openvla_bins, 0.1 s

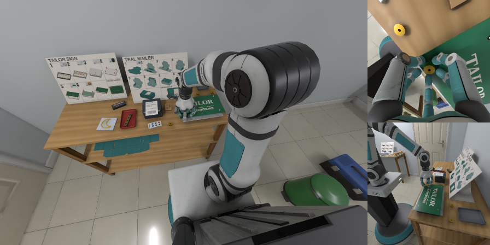R 8 -54 769, 0 57 82, 96 -23 16, 36, tips 0 -27 147, 25 -8 146, 15 21 146, -15 21 146, -25 -8 147. Base. Head -11 55. Camera 1468, 0 -57 -82

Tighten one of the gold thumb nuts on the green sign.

128 128 128 128 107 97 59 128 128 128 128 128 128 128 128 128 128 128 128 128 128 128 128 128 128 128 128
